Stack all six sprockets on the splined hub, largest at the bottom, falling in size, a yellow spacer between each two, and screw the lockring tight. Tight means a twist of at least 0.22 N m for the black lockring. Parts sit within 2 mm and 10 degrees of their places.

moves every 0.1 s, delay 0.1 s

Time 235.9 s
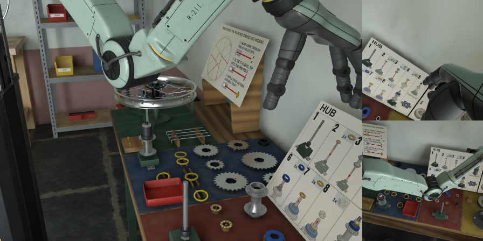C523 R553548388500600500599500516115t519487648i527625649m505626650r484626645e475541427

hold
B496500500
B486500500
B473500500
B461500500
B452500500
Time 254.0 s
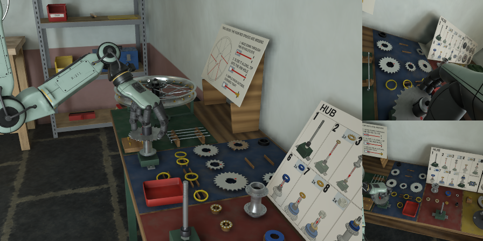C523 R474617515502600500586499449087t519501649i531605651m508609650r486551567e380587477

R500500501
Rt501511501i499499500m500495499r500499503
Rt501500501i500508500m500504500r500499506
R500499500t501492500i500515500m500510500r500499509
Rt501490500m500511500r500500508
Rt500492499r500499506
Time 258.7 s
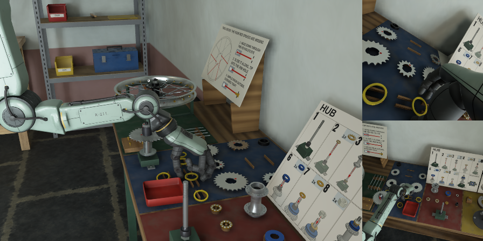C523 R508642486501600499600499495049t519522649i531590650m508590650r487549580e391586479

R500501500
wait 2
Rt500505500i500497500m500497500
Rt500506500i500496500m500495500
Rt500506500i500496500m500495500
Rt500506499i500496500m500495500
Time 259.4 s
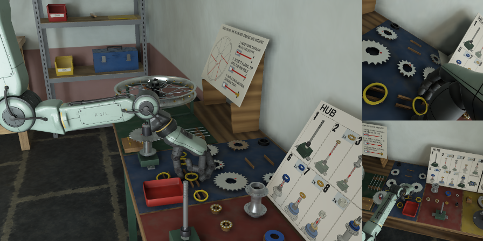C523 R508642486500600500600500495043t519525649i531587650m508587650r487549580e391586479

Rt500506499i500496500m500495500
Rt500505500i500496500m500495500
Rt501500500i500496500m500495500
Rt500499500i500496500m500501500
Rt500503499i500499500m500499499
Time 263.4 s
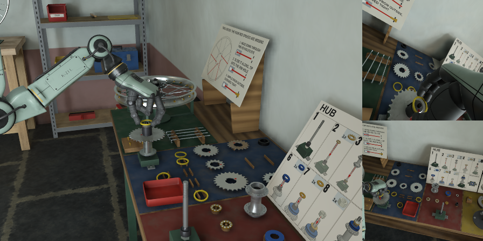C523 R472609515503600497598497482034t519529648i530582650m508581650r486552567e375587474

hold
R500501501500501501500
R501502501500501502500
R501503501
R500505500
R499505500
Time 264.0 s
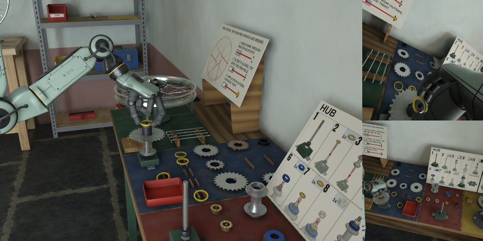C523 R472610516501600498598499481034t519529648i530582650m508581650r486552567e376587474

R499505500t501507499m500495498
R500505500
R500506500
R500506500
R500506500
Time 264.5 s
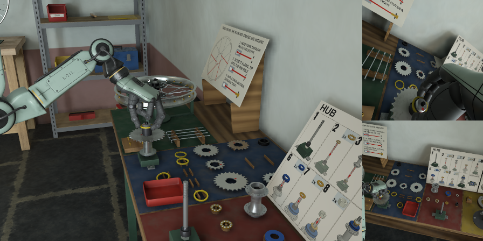C523 R472613516501600497598498481034t519529649i530582650m508581649r486552567e374587474

R500505500
R500505501
R500505501
R500505500
hold
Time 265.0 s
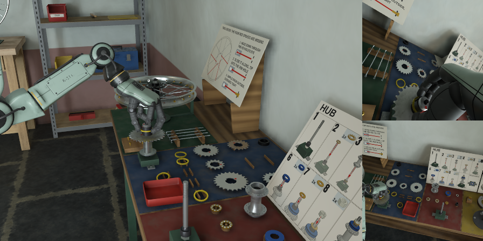C523 R472616516501600497598499481034t519529649i530582650m508581650r486552567e374587473

hold
hold
Rt500504500i500499500m500498500
Rt501500500i500499500m500499500
Rt500499500i500501500m500501500
hold
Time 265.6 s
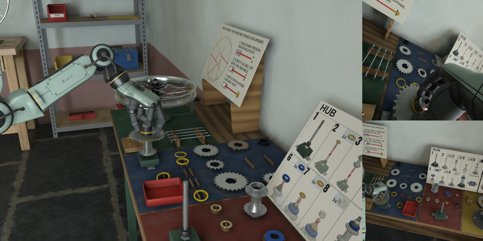C523 R472616516501600498598499481035t519528649i531583650m508582650r486552567e373586473

Rt500499500i500502500m500501500
Rt500499500m500501500
Rt500495500i500505500m500506500r500500501
Rt500492500i500508500m500510500r500498505
Rt500490500i500511500m500512500r500497508
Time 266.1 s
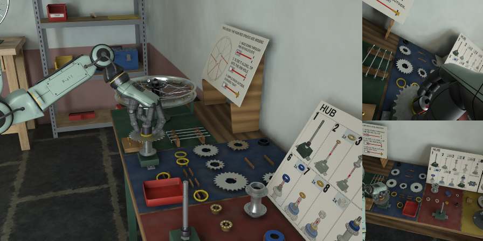C523 R472617516501600498598499481043t519525649i531587650m508586650r486551568e373586473

Rt500490500i500512500m500511500r500497508
Rt500489500i500512500m500511500r500499507
Rt501489500i500511500m500511500
Rt501490500i500509500m500510500
Ri500505500r500500501
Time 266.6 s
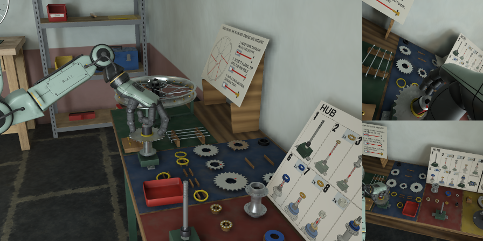C523 R472617516501600498598499481077t519508649i531605650m508604650r487548579e373586473

Rr500500501
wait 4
R500499500
R500496500
R500492500
R499492500
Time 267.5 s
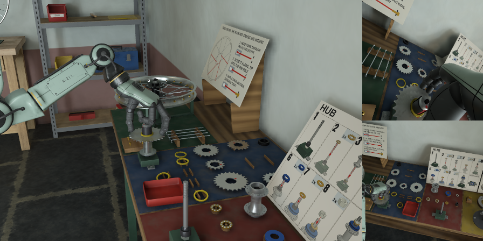C523 R472616516501600498598499481086t520504649i531608650m508609650r486548580e373586473

hold
R500499500
hold
hold
R500498500
R500491500e502492501
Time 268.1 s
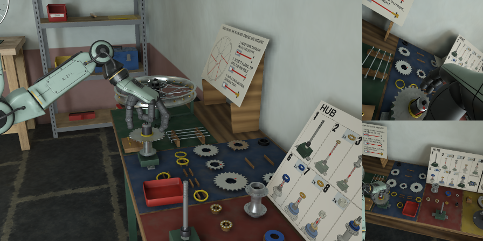C523 R472614516501600498598499481086t520504649i531608650m508609650r486548580e374587473

R500483500e502483501
R500477500e502479501
R500476500e502480502
R500478500e502480501
R500479500e501480501
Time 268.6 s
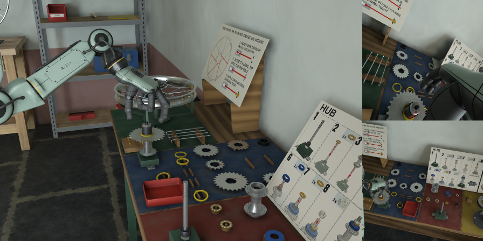C523 R472604516501600497598499481086t520504649i531608650m508609650r486548580e375579474

R500481500e501480500
R500486500e499480499
R500494500e499486499
R500499500
hold
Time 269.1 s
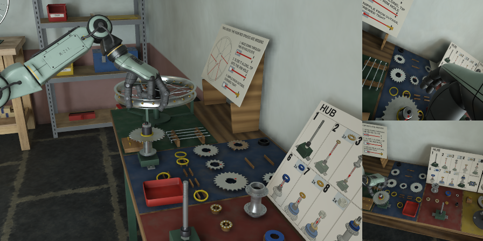C523 R472596516501600497598499481086t520504649i531608650m508609650r486548580e374569473

hold
hold
R509503495500503500500
R519508490500508500500
R528512485500511500500
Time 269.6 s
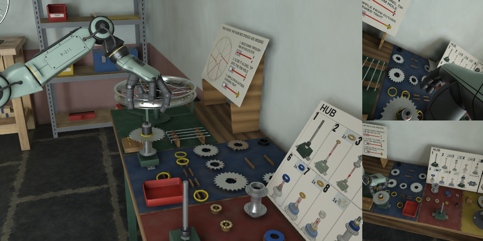C523 R475597514501600498597499478086t520504649i531608650m508609650r486548580e375569474

R534515482500513500500
R537517480500515500500
R539518479500516499500
R540518478499516499500
R540518478499516499500
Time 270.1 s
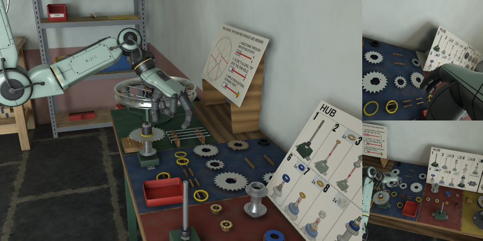C523 R494606504499600498588500452086t520504649i531608650m508609650r486548580e387569481

R540518478500516499500
R540519478500516499500
R540520478500516499500
R540520478500516499500
R537519480499515499500
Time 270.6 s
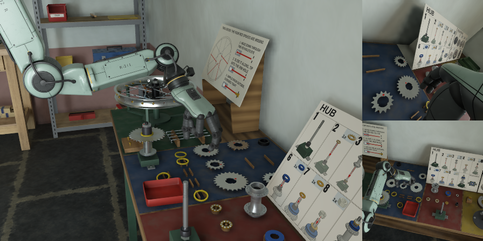C523 R516617491498600499570500428086t520504649i531608650m508609650r486548580e408565486

R535518481499514498500
R531517483500512498500
R527516485500511499500
R522516488499509499500
R517515492499507499500
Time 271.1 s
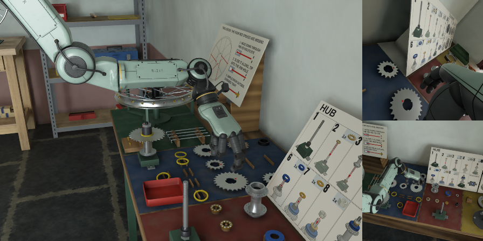C523 R533627482499600499551500414086t520504649i531608650m508609650r486548580e430556489

R510511495500504499500
hold
hold
hold
hold
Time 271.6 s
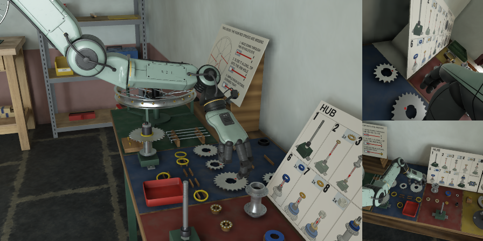C523 R537631480500600499546499411086t520504649i531608650m508609650r486548580e437551489

R501506500
R501512500500501500500
R500514499
R501513499
R500512499
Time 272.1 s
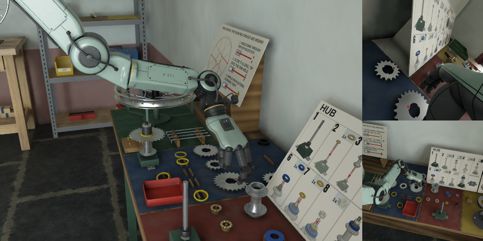C523 R537636480500600499545499411086t520504649i531608650m508609650r486548580e439550490

R500510500
R500508500
R500506500
R499505500
R500505500
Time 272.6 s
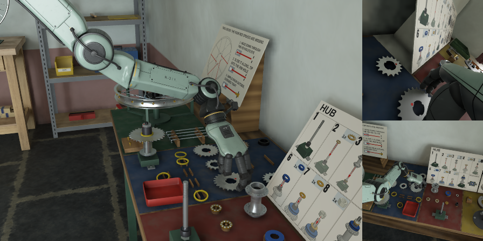C523 R537640480500600499546499411086t520503649i531608650m508609650r486548580e442548490

hold
Rt500501500
Rm500499500
hold
Rt501502500
Rt501505500m499500500
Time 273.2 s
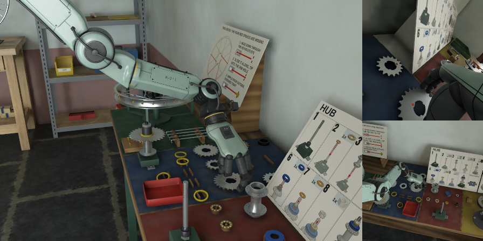C523 R537641480500600499546499411087t519503649i531609650m508609650r486548580e443547490

R499502500
Rt500506500
R499502500t500506500
Rm501500500
Rt501507500
hold
R499501500t501507501
hold
Rt500501500
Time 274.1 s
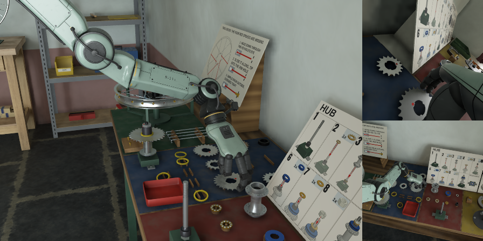C523 R537640480500600499546499411082t519509649i531609650m508610650r486548580e443547490

R499501499t500506500i500497500m500497500r500500499
Rt501507500i500496500m500496500r500500497
R499500500t501508500r500500496
Rt501508500
Rt500507500i500498501m500497500r500500497
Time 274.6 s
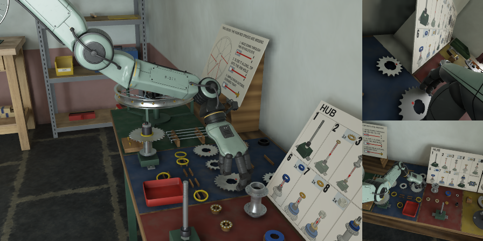C523 R537640480500600499546499411076t520512649i531606650m509608650r487548576e443548490

R500500499t500508500r500500497
Rt500509500m500496500r500500497
Rt500510500i500497500m499495500r500501497
R500500500t501511499r500501497
R500499500m500494499r500501497
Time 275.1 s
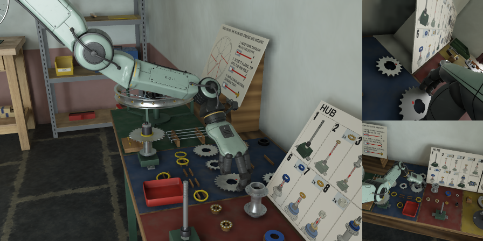C523 R537640480500600499546499411075t519513649i531605651m508609650r486549572e442548490

Rr500501497
R500499500i499496500
R500497500r500501498
R500496500
R500493500
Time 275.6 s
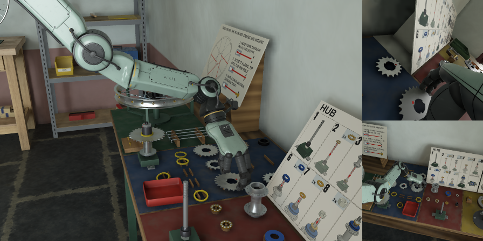C523 R537639480500600499546499411075t520513649i531605651m508609650r486551568e442548490

R500490500
R500487500
R500486500
R500491500
hold
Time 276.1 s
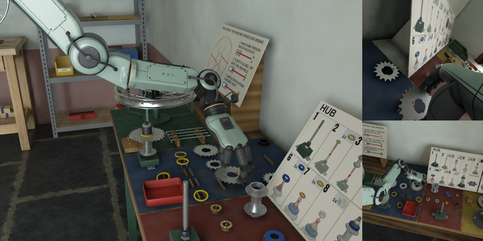C523 R537633480500600499546499411075t520513649i531605651m508609650r486551568e439550490

R500499500
hold
hold
R497492502500496500500
R494485504500492500500
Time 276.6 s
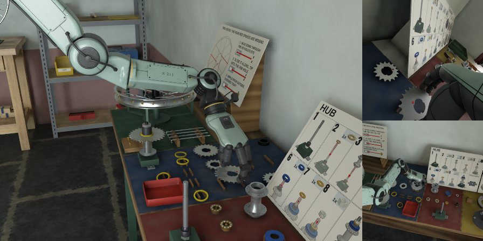C523 R537633480500600499546499411075t520513649i531605651m508609650r486551568e439551489

R489483506500487500500
R485483507500483500500
R482484508501480499500
R481484509501477499500
R480485510500476500500
